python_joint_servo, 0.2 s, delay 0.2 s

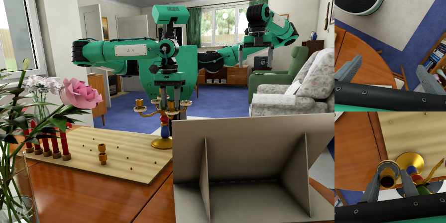R joints 103 12 -92 93 102 -90 -79, 542 48 219, 0 1 -100, -35 -94 -1, 40. L joints 11 108 18 126 122 -101 41, 352 407 343, 0 0 -100, 0 100 0, 110. Torso joints 475. Base. Camera 1427 134 427, -96 -11 -26, -10 99 -5
right.servo_j([1.789, 0.217, -1.606, 1.624, 1.777, -1.563, -1.384])
right.gripper.move(0.040)
left.servo_j([0.193, 1.893, 0.306, 2.207, 2.134, -1.759, 0.710])
left.gripper.move(0.110)
torso.move(0.475)
base.move(0.000, 0.000, 0.000)

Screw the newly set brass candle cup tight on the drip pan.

right.servo_j([1.745, 0.218, -1.556, 1.621, 1.744, -1.608, -2.304])
right.gripper.move(0.017)
